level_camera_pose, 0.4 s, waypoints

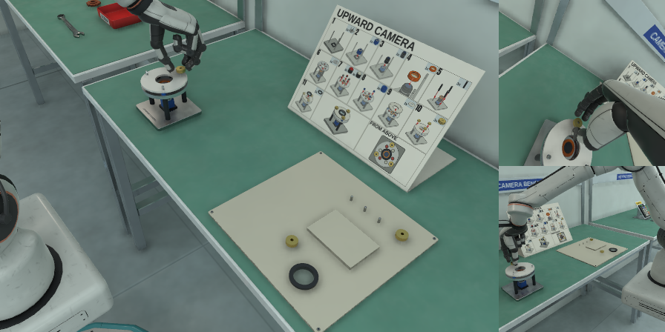R -191 591 1048, 0 100 -2, 90 1 44, 25, tips 22 43 176, 34 89 177, 9 90 178, -14 61 81, -32 58 73. Camera 720, 0 68 73, 100 0 0
R452648512500600498590501544025t500500500i500500500m500500500r500500500l500500500

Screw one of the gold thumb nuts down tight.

R453647512501600499555500584029t500498500i500503500m500501500r500495510l501498507
